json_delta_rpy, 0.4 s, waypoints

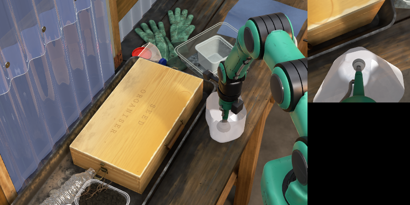R 31 -492 -5, 0 -6 -100, -88 -47 3, 0. Camera 501 442 1276, -17 -65 -74, -96 29 -3

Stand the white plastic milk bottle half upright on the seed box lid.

{"arm": {"position": {"x": -0.5, "y": 4.3, "z": 1.7}, "rotation": {"roll": -0.2, "pitch": 0.0, "yaw": 0.0}}}
